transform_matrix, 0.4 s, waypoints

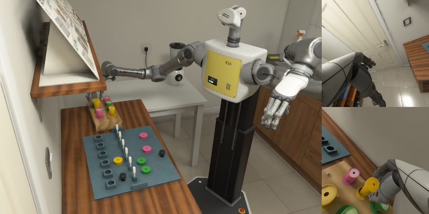R 491 -705 1000, 1 -1 -100, 99 -17 1, 41, tips 14 22 134, 26 80 136, 6 79 135, -12 47 60. L 510 482 1427, 0 0 -100, -100 0 0, 104, tips 9 10 133, 25 -112 135, 7 -113 135, -11 -113 131. Base. Camera 1328 794 1901, -60 -63 -49, -73 68 2
right matrix: 0.172 0.985 0.006 0.491 0.985 -0.172 -0.011 -0.705 -0.010 0.008 -1.000 1.000; gripper: 0.041; thumb: 0.014 0.022 0.134; index: 0.026 0.080 0.136; middle: 0.006 0.079 0.135; ring: -0.012 0.047 0.060
left matrix: 0.000 -1.000 -0.003 0.510 -1.000 0.000 -0.001 0.482 0.001 0.003 -1.000 1.427; gripper: 0.104; thumb: 0.009 0.010 0.133; index: 0.025 -0.112 0.135; middle: 0.007 -0.113 0.135; ring: -0.011 -0.113 0.131
base: 0.000 0.000 0.000

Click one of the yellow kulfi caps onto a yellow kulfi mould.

right matrix: 0.172 0.985 0.014 0.491 0.985 -0.172 -0.006 -0.704 -0.004 0.014 -1.000 0.995; gripper: 0.026; thumb: 0.017 0.051 0.126; index: 0.024 0.064 0.132; middle: 0.006 0.065 0.131; ring: -0.011 0.046 0.060
left matrix: 0.000 -1.000 -0.002 0.510 -1.000 0.000 -0.002 0.482 0.002 0.002 -1.000 1.426
